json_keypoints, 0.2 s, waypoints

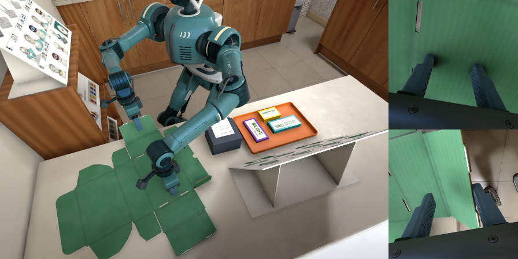R 487 110 65, 3 10 -99, -31 -94 -11, 51. L 574 389 15, 0 0 -100, -31 -95 0, 50. Base. Camera 727 689 717, -44 -45 -78, -67 74 -4
{"right": {"points": [483.9, 98.0, 184.7, 498.3, 143.7, 69.1, 476.1, 76.8, 61.6]}, "left": {"points": [573.6, 389.0, 134.8, 563.2, 355.6, 14.8, 584.6, 422.5, 14.8]}, "base": [0.0, 0.0, 0.000]}

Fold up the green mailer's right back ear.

{"right": {"points": [497.6, 135.9, 202.4, 513.6, 187.7, 89.8, 491.7, 121.9, 78.3]}, "left": {"points": [574.7, 389.7, 119.9, 563.4, 355.3, 0.2, 584.9, 422.3, -0.4]}, "base": [0.1, 0.2, 0.001]}
